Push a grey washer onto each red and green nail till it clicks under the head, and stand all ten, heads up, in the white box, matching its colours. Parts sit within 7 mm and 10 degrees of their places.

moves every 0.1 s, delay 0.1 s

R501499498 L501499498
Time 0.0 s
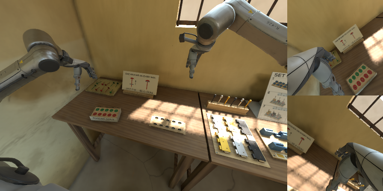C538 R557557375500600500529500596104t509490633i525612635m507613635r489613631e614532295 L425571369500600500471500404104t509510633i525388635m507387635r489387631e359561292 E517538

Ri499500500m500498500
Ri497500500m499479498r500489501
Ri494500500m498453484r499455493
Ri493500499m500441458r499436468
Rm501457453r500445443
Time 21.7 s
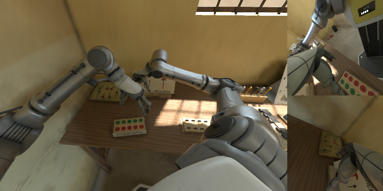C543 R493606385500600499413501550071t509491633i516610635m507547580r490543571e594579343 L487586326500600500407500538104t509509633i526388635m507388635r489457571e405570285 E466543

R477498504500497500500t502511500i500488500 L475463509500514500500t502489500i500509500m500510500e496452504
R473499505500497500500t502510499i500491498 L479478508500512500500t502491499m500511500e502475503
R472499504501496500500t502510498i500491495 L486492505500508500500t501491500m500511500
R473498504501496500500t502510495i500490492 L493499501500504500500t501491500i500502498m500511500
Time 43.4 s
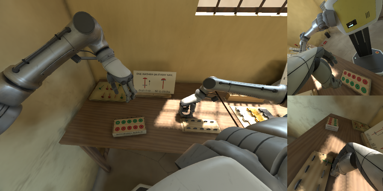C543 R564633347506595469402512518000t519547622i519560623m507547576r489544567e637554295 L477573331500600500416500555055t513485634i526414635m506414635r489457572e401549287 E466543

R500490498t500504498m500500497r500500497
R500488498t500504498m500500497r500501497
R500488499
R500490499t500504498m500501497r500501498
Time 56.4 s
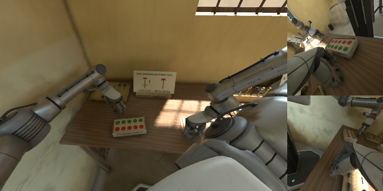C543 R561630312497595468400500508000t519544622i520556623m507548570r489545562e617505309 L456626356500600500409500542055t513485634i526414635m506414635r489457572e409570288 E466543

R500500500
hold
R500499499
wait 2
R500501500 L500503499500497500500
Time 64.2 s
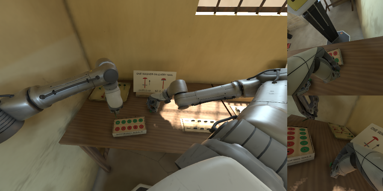C543 R512633358484597482423500564000t519544622i520556623m507548570r489546562e620556325 L458609343480591537458458580002t517462634i526445635m506444635r488453560e399556286 E466543

Rt500506497 Lt499479492
Rt500506497 Lt499479492
Rt500506497 Lt498479492
Rt500503499i500498500 L501498498502500501500t498479492
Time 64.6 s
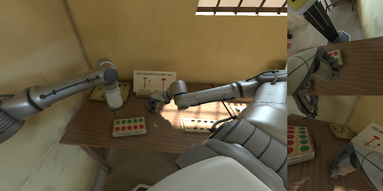C543 R512633359485597482423500564000t519544622i520556623m507548570r489546562e620557325 L458610343481591537458458580002t517462634i526445635m506444635r488453560e400556286 E466543

Rt500501500i500499500 L502496496506500503500t498479492
Rt500499500i500501500 L502495493512500506500t498479492
L503494490517500509500t498479492
R500497498t500498500i500502500 L505495488520500511500t498479492
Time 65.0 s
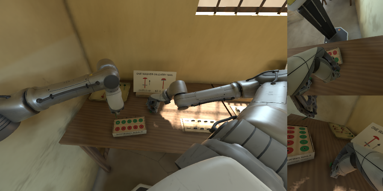C543 R512633359485597482423500564000t519544622i520556623m507548570r489546562e620557325 L459608342475584548461446574002t517462634i526445635m506444635r488453560e398555285 E466543

R500492498i500502500 L506497488522500512500t498479492
R496487501t499495500i499505500m500500502r500499502 L506501487522500511500t498479492i496511495
R487486506t499493500i499507500m500498504r500498505 L506505487522500511500t498479492
R475489513501498500500i499507501m500497505r500498507 L506508487522500511500t498479492
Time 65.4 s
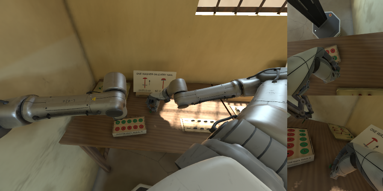C543 R511631359485597482423500564000t518542622i520559623m507548570r489546562e619555326 L461607339464563569471422556002t517462634i526444635m506444635r488453560e396553285 E466543

R462492522502497500500m500498505 L506511487522500511500t498480492
R452494528503497500500r500499504 L506512488520500511500t497480492
R448494529503496500500m499502505 L505510490516501509500t497479492
R447494529503496500500m500500502r500500502 L504508492512501506500t497479493
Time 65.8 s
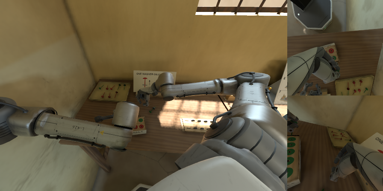C543 R494627369485598483421499561004t517536622i519566624m507545576r489544570e609566336 L463610334455529585487404526002t516462634i525444635m506444635r488453560e401556287 E466543

R446494529504496500500m500501502 L501507495t497479493
R446495530504497501500m500501502 L500506497t497479493
R447496530504497501500 L500505499500500500500t497479492
R448497530504497500500 L500504499t497479492
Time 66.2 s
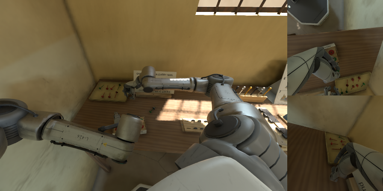C543 R472626382486598486417496556004t517536622i519566624m507547579r489544571e587576348 L464613333455521587490402518002t516462634i525444635m506444635r488453560e405559288 E466543

R448497530504497500500 L500503499t497479492
R447498530503496501500 Lt497478492i498510496m500508496
R447499530503496501500e440500513 L500501498t497478491
R447500531504497501500e438497510 Lt496477492m500506497
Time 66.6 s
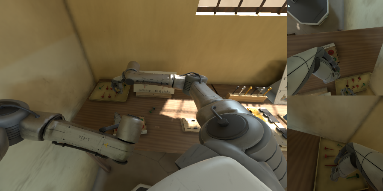C543 R452625394487598488414495551005t517536622i519566624m507547580r489544571e563580356 L464614333455520587491402518002t516463634i525445635m506445634r488453560e405560288 E466543

R448500531505497500500 Lt496477492
R449501530504497500500 Lt496477492
R449502529504497501500 Lt496477491
R455503526504498501500 Lt496477491
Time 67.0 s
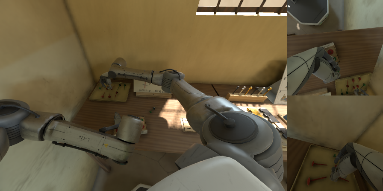C543 R427626409488599491411493545005t517536622i519566624m507547580r489544571e536577359 L464614333455521587491402518002t516464635i526446635m507445634r488453560e405560288 E466543

R467503520504499501500 Lt496477491
R481502512503499500500 Lt496477491
R493501505502500500500 Lt496477492
Lt496477492i497508497
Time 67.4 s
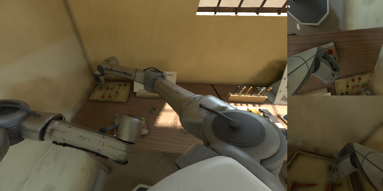C543 R414627416488599494410492542005t517536622i519566624m507547580r489544571e514573355 L465614333455521587490402518002t516463634i526446635m507445634r488453560e406560288 E466543

Lt496477492
R501500499 Lt496477491
R500501499 L499498499t496477491
R500504499 L499494498t496477491i498509496
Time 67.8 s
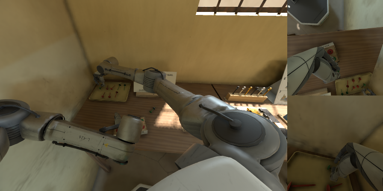C543 R414627417488599494410491542005t517536622i519566624m507547580r489544571e513573355 L464614333455521587491402519002t516463634i525445635m507445634r488453560e406560288 E466543

R501508499 L500489497t496477491
R501511498500499500500 L501483497t495479492e501479503
R501512498 L501480497499500499500t495479492i498511496e500471503
R501509498 L500480498496499498500t495479492m499508496
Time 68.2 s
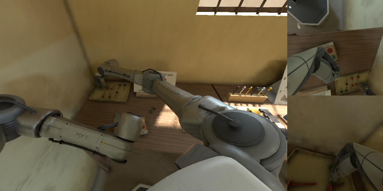C543 R414631417488599494410491542005t517536622i519566624m507547580r489544571e512575354 L465609332455521587490402519002t517462634i525444636m507444635r488453560e406556288 E466543

R501505498 L497483501491499495500t495479493
L495490505486499493500t495479492
L495495508483499491500t495479492
L494499509481499489500t495479492
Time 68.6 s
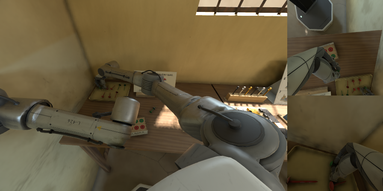C543 R414634417488599494410491542005t517536622i519566624m507547580r489544571e510576353 L464604333456538582483407533002t516462634i527445636m508444635r488453560e403548287 E466543

L494500510479499488500t495479492
L494501510479499488500t495479492
R500498497 L494502510479500488500t495479492
L494503509479500489500t495479492
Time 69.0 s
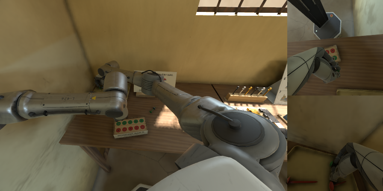C543 R414634417488599494410491542005t517536622i519566624m507547580r489544571e511576353 L462606337464567565467426559002t516462634i527445636m508444635r488453560e398547285 E466543

L494504508480499489500t495479492
L495504506483499490500t495479492
L496503504487499493500t495479492
L498502502491500495500t495479492
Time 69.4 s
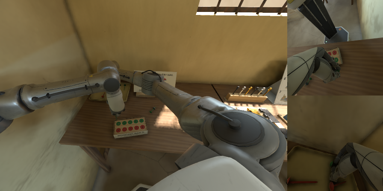C543 R414634417488599494410491542005t517536622i519566624m507547580r489544571e511576353 L460609340475585545458448574002t516462634i527445636m508444635r488453560e398550285 E466543

L499501501495500497500t495479492
Lt495479492m498509495
Lt495479492
Lt495479492
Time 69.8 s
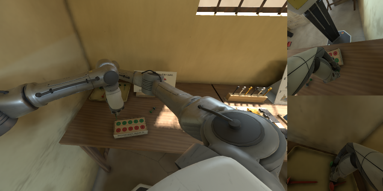C543 R414634417488599494410491542005t517536622i519566624m507547580r489544571e511576353 L460610341479590537455457579002t516462634i527445636m507444635r488453560e399551285 E466543

L500499498500500500500t495479492
Lt495479492
Lt495479492
Lt495479492
R501498496 Lt495479492
Lt495479492
R501498497 Lt495479492
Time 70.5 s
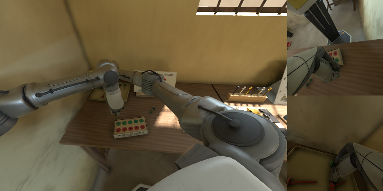C543 R414633417488599494410491542005t517536622i519566624m507547580r489544571e511576353 L460610340479591537455458579002t516462634i527445636m506444635r488453560e399551285 E466543

Lt495480492
Lt495480492
Rt500501500i500499500 Lt495480492
Rt500504500i500495500 L500498497503500502500t495479492
Rt501505500 L502497495508500504500t495479492
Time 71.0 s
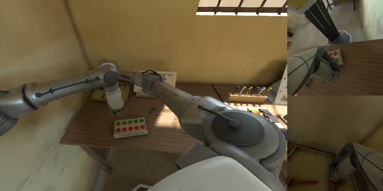C543 R415633416488599494410491542004t517536622i519566624m507547580r489544571e511576354 L460610340479590537455457579002t516462634i527445636m506444635r488453560e399551285 E466543

Rt501505500i501494500 L504495493513500508500t494480492
Rt501505500i501494500 L505494490518500511500t494480492
Rt501505500i501494499 L506495488521500512500t494480492
Rt501505500i500495499 L506498487521500512500t494480492
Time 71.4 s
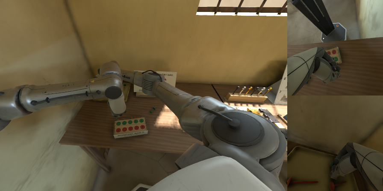C543 R415633416488599494410491542000t518542622i519559625m507547580r489544571e511576354 L461607338468577555462436567002t516462634i527445636m506444635r488453560e398548285 E466543

Rt500502499i500497498m500500499r500500499 L506502488521500511500t494480492
Rt500504498i501495497m500500496r500500497 L507506488521500511500t494480492i496510495
L507509487521500512500t494480493
Rt500506498i501494498m500500496r500500497 L508511487521500512500t494479493
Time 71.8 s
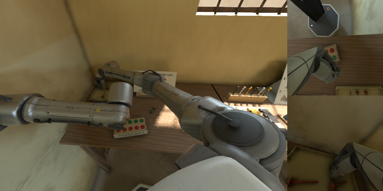C543 R415633417488599494410491542000t518543622i520557624m507547578r489544570e511576354 L463608335457550575475413543002t516462634i526445635m506444635r488453560e400547286 E466543

Rm500500497r500500497 L507510488519500510500t494479493
R501498498t500506498m500500497r500500497 L505509491515500508500t494479493
R500498498t500505498m500500497r500500497 L502508494509500505500t494480493
R500498498 L501507497t494480493
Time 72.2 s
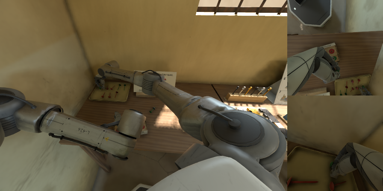C543 R414633417488599494410491542000t519544622i520556624m507547574r489544566e511576354 L465611331451523584488403520002t516462634i525445635m506444635r488453560e408551290 E466543

Rt500505498i501496498m500500497r500501497 L499505499t493480492
R501497497 L499504499t493480492
R501495497 L500503499t493480492
R501493498t500505498m500501498r500501499 L501502498t493479492
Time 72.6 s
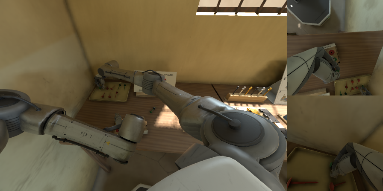C543 R414632416488599494410491542000t519544622i520555623m507547571r489545563e511576354 L465614331451522585489402519002t516463634i525445635m506445635r488453560e409553290 E466543

R500490499 L500502498t493478492i498509496
R500487498 Lt493478492
R501487498 Lt493478492i498508497m500507497
R501488498 Lt493478492
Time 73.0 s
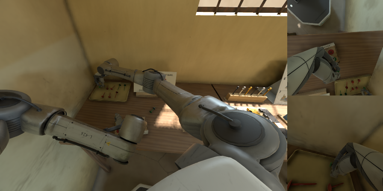C543 R414629416488599494410491542000t519544622i520555623m507548569r489546562e512575355 L465614331451522585489402519002t516464634i526446635m506445634r488453560e409553290 E466543

R500492498 Lt493477492m500506497
Lt493477492
Lt493477492
Lt493477491
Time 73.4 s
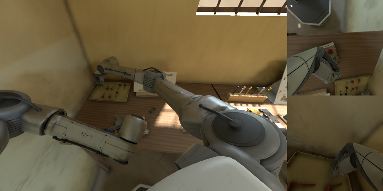C543 R414626417488599494410491542000t519544622i520556624m507548569r489546562e513573355 L465614331451522585489402519002t516464634i526446635m507445634r488453560e409553290 E466543

L500499499t493477491m499505497
Lt493477491
Lt493477492m499506497
Re493505496 Lt493478492
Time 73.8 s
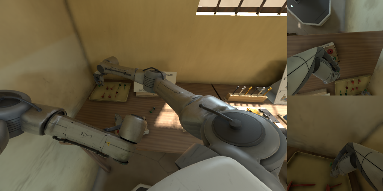C543 R414626416488599494410491542000t519544622i520556624m507548569r489546562e513573355 L465614331451522585489402519002t516463634i526446635m507445634r488453560e409553290 E466543

Re491512493 Lt493478492
Re489514491 Lt493477492
Re488513490 Lt493477492
Lt493477492
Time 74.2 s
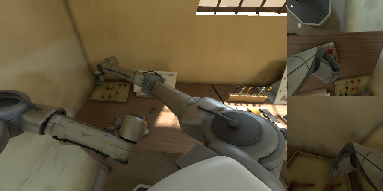C543 R414626417487599494410491542000t519544622i520556624m507548569r489546562e511577353 L465614331451522585489402519002t516463634i526446635m507445634r488453560e409553290 E466543

Lt493478492
Lt493478491
Ri500497499 Lt493478491
Lt493478491
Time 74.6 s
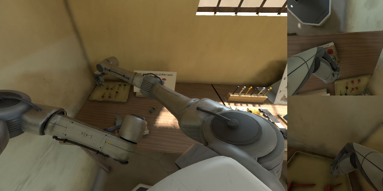C543 R415626416488599494410491542000t519544622i520556624m507548569r489546562e510580352 L465614331451522585489402519002t516463634i526445635m507444635r488453560e409553290 E466543

Lt493478492
R506498494 L500496498t493478492
R515497489 L500492498t493478492
R530497480499499500500 L501486497t493478492
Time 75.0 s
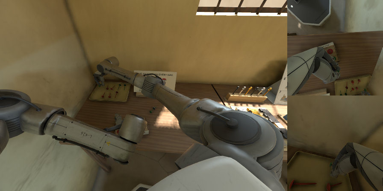C543 R416626415488599494410491542000t519544623i520556624m507548569r489546562e512580352 L466613331451522585489402519002t516463634i526445635m507444635r488453560e409553290 E466543

R542495473498497500500 L502481496t493479492m499508496
R550495469497497500500 L501480497497500499500t493479492
R552495467497497500500 L499481500494500497500t493479492e491483497
R552496467497497499500 L496487503490499493500t493479492
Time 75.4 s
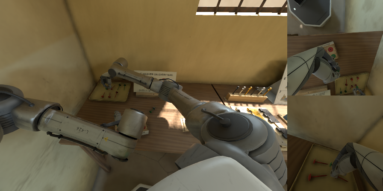C543 R434624404487599492409491539000t519544623i520556624m507548569r489546562e534589354 L466606330452525584488403522002t516463634i526445635m508444635r488453560e408549290 E466543

R551496467497496499500 L495493506486499491500t493479492
R551496468496496499500 L493497508482499489500t493479492
R552497468496497499500 L493499509480499488500t493479492
R552497468497497499500t500506497i500498499 L494500509480499488500t493479492
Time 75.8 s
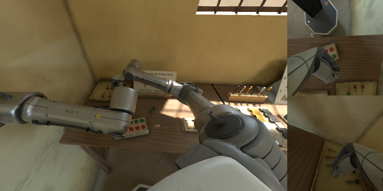C543 R456622391488599489407493535000t519544623i520556624m507548569r489546562e560592351 L464604333456550575475413543002t516463634i526445635m508444635r488453560e402544287 E466543

R552497468497496499500 L494502510480499488500t493479492
R552498468496496499500 L493503509480499488500t493479492
R552499468496497499500 L493504509480499488500t493479492
R551499468497497499500 L494504507482499489500t493479492
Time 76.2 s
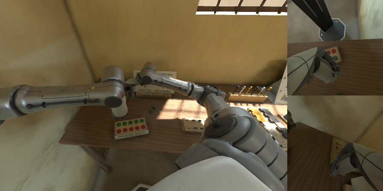C543 R478622378490598486405495531000t519544622i520556624m507548569r489546562e583590344 L461607337466576555460435565002t516463634i526445635m508444635r488453560e397545285 E466543

R551499468497497499500 L496503505484500491500t493479492
R552499468497497499500 L497502503489500493500t493479492
R552500468497497499500 L498502502494499496500t493479492
R551500467497496499500 L498501500497499498500t493479492
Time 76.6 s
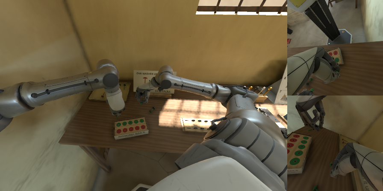C543 R499622365491598483404496528000t519544622i520556624m507548569r489546562e605582333 L460609339477590538453456576002t516463634i526445635m508444635r488453560e398549285 E466543

R550500466497496499500e541468464 L499500499499500500500t493479492
R550501466497497499500e537470461 Lt493479492
R550502465496497499500e535472458 Lt493479492
R550502464497497499500e531479454 Lt493479492
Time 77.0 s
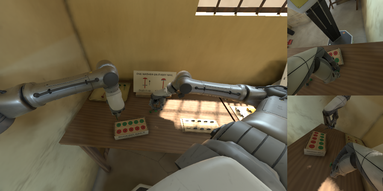C543 R520623351492597479403497524000t519544622i520556624m507548569r489546562e624569317 L460610339477590536452457577002t516463634i526445635m508444635r488453560e398550285 E466543

R549501464497497499500e528490449 Lt493479492
R549502463497497499500e524498445 Lt493479492
R549503463497497499500e520501443 Lt493479493
R548503462497497499500 Lt493479493i498508497
